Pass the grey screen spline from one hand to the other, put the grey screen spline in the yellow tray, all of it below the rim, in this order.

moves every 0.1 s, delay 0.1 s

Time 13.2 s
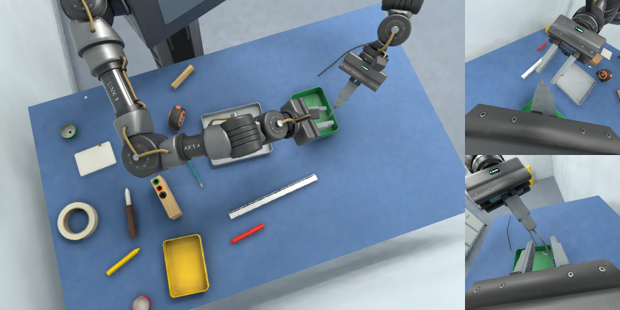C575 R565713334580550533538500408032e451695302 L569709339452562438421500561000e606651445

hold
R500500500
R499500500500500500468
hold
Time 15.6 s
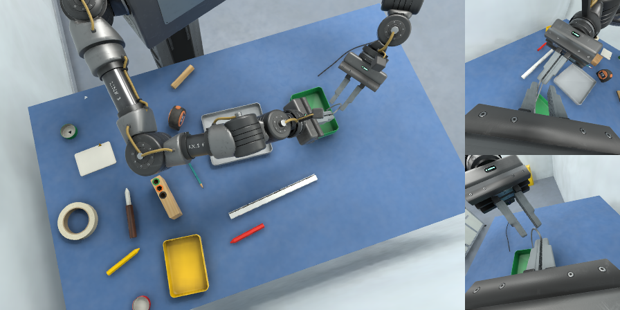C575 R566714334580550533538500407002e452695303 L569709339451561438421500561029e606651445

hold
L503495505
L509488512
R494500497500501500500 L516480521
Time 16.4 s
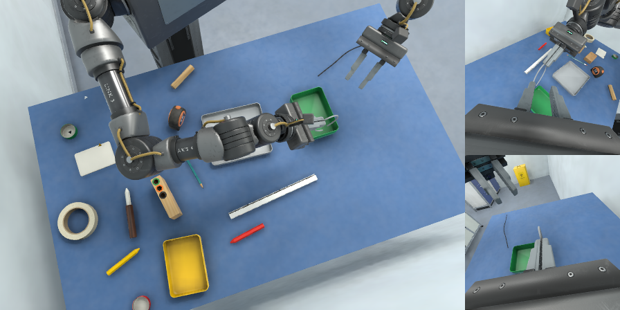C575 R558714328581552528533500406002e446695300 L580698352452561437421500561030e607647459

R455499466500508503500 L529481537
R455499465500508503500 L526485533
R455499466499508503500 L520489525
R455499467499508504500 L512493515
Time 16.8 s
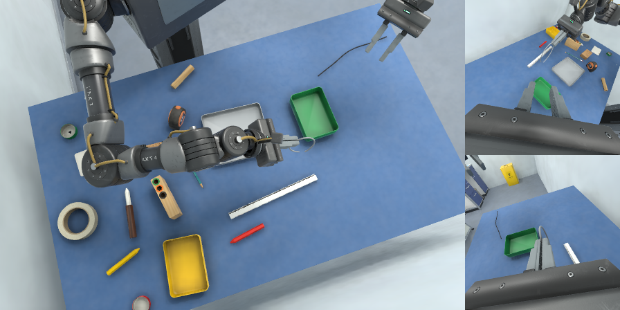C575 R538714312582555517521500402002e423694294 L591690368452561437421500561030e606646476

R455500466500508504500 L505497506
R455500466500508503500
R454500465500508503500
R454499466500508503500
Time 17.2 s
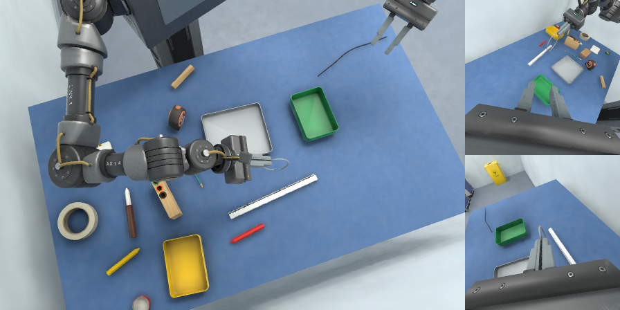C575 R521713300581559509510500401002e410692293 L593689369451561438421500561030e606646477

R454499467500508503500
R455499467500509503500
R454500466500509504500
R454499466500508504500
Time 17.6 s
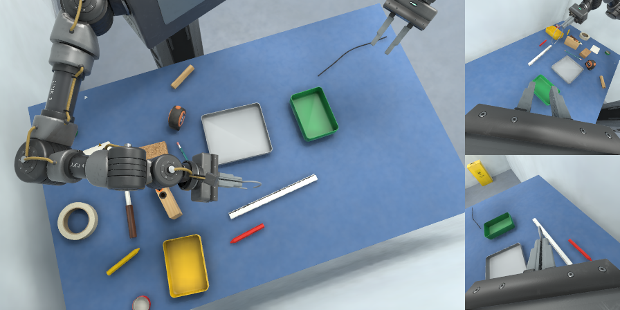C575 R500713284578563498497501400002e389688296 L593689369451561438421500561030e606645477

R455499466500508503500
R455499467500508503500
R454499467500508503500
R454499466500508503500e472488511
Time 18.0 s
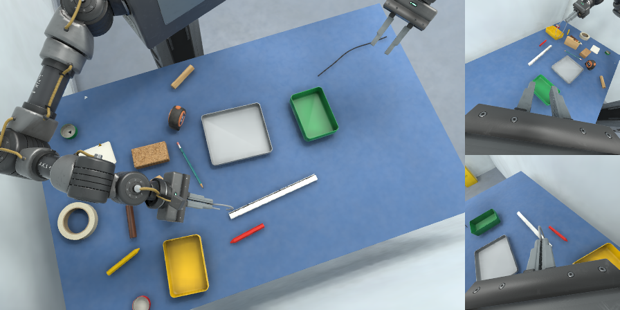C575 R481713270574566489485500401002e375684300 L593689369451561438421500561030e606645477

R454499466500509503500
R455499467501508503500
R456499469501508503500
R462499473500507503500
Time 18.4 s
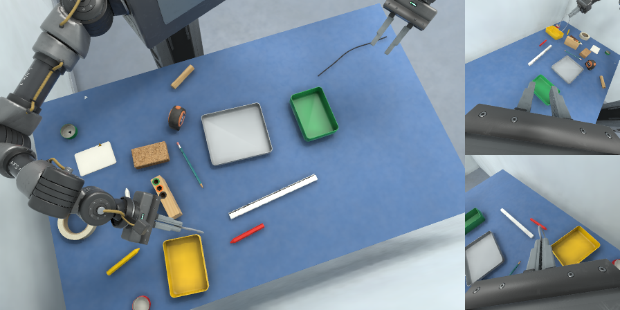C575 R463712257570569482474501403002e366680304 L592689369451561438421500561030e606645477

R471499479500506502500
R483500487
R493500495
hold
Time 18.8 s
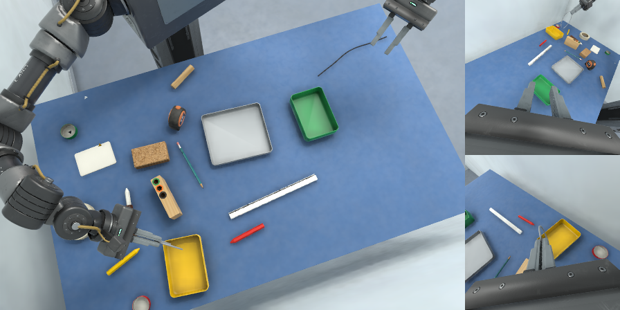C575 R454712251568570478469500405002e364679305 L592689369451561438421500561030e606645477

R500500500
hold
hold
hold
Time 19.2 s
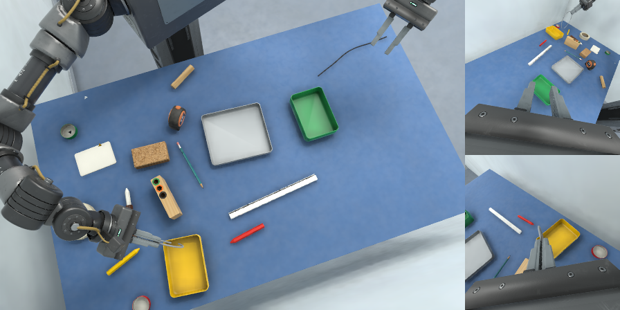C575 R454712251568570478469500405002e364679305 L592689369451561438421500561030e606645477

hold
hold
hold
hold
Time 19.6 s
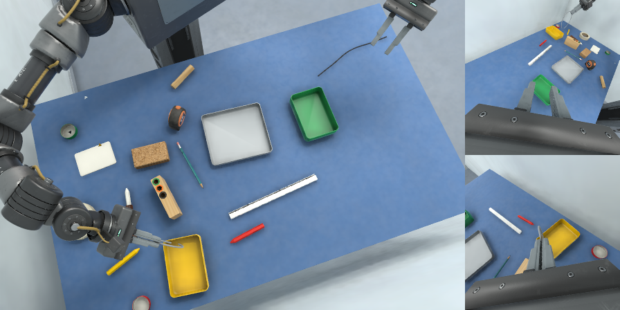C575 R454712251568570478469500405002e364679305 L593689369451561438421500561030e606645477

hold
hold
R501502500
R506511498500500501500
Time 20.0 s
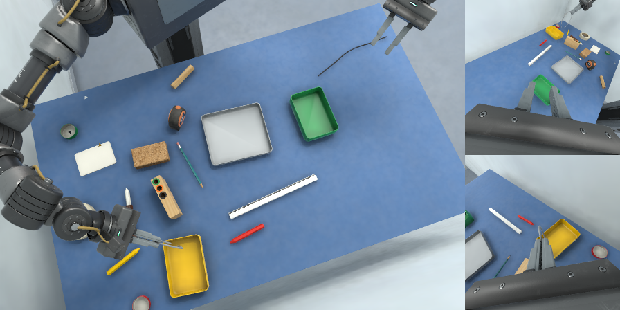C575 R454713251568570478469500405002e364679305 L592689369451561438421500561030e606645477

R511522497
R512533497501501503500 L500500500
R508539496501501504500
R506540493501500505500
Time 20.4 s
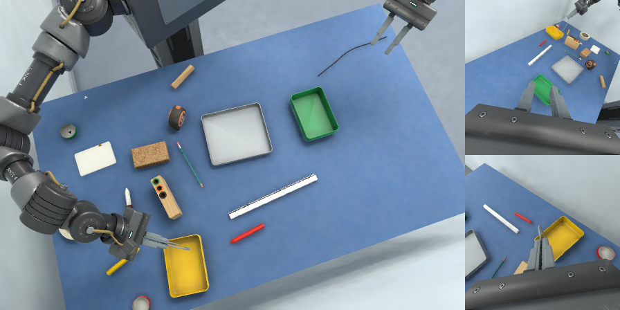C575 R458722250565573479469500405002e367682304 L592689369451562438421500561030e606645477

R505538488501500505500
R507529480
R508521473501501502500
R509516469
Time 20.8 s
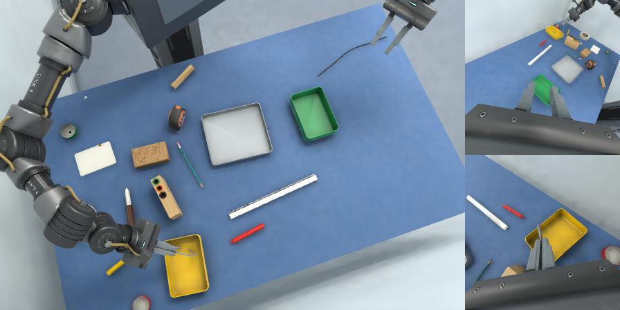C575 R461737242561577480469500405002e377687300 L592689369452562438421500561030e606645477

R510517470
R509519471499500500500
R508521473
R507523475
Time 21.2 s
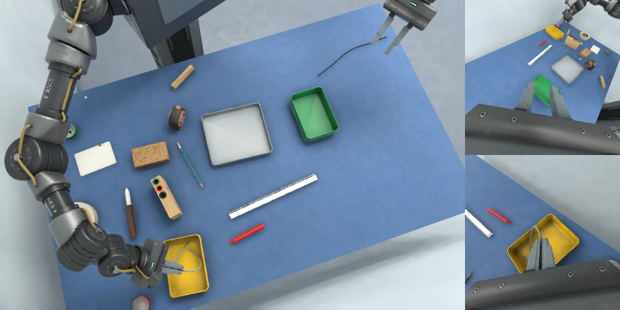C575 R465745230561577481469500405002e390689296 L592689369452562438421500561030e606645477

R507525479
R505525485
R503523490
R501521494
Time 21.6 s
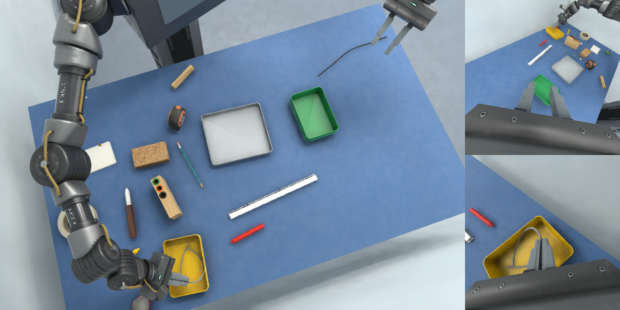C575 R467754224561577480469500405002e400691294 L593689369452562438421500561030e606645477

R500519497
R500512499
R500505499500500500516
hold
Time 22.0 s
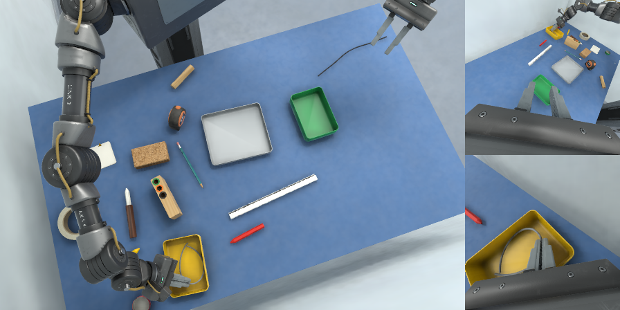C575 R467761222561577480469500405002e406693294 L592689369451562438421500561030e606645477

hold
hold
hold
hold
R494492502
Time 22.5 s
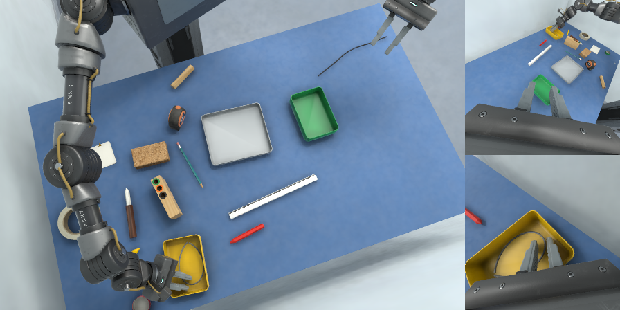C575 R467761222561577480469500405018e406693294 L592689369451561438421500561030e606645477

R487484505
R482478506
R480475507
R476469509
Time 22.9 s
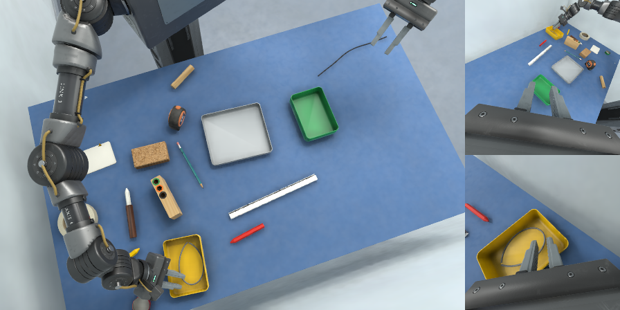C575 R461753224561577480469500405018e395691295 L592689369451561438421500561030e606645477

R471463510500500500532
R469461511
R470463511
R476470509
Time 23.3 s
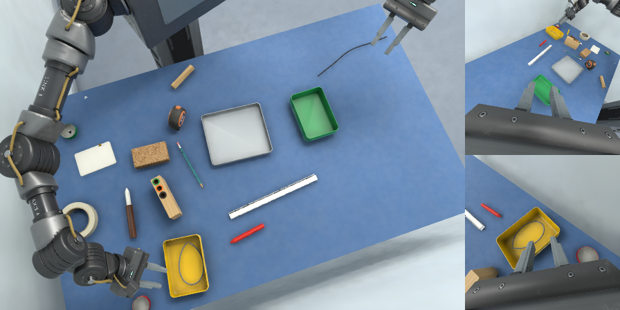C575 R451740228561577479468499405038e383686297 L592689369451561438421500561030e606645477

R483479506
R492489502
hold
hold
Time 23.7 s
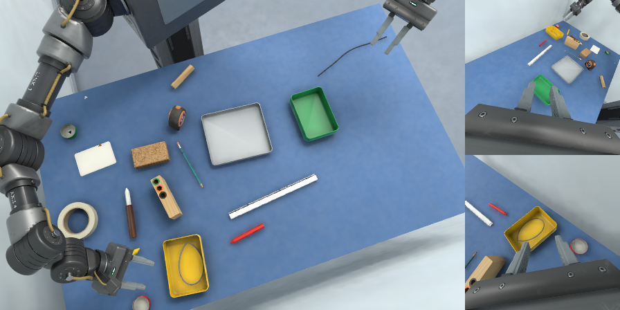C575 R445732230561577480469500405050e376682299 L592689369451561438421500561030e606645477

hold
hold
hold
hold
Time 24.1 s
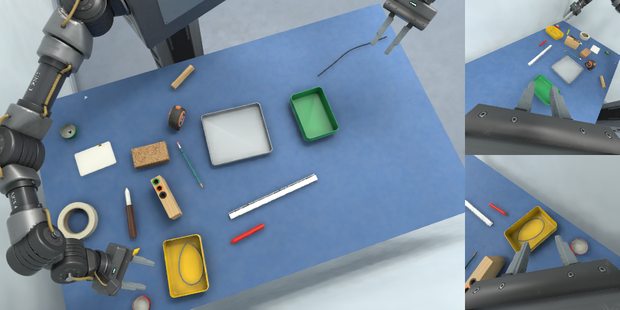C575 R445732230561577480469500405050e376682299 L592689369451561438421500561030e606645477

hold
hold
hold
hold
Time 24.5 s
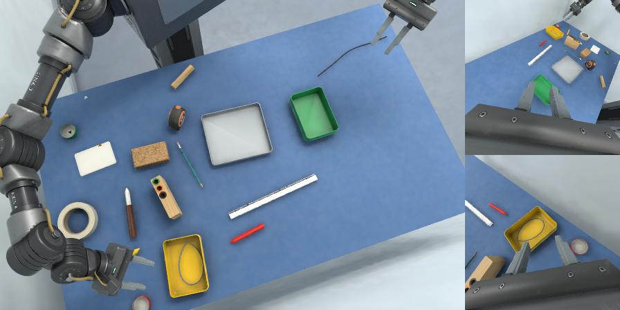C575 R445732230561577480469500405050e376682299 L592689369451561438421500561030e606645477

done
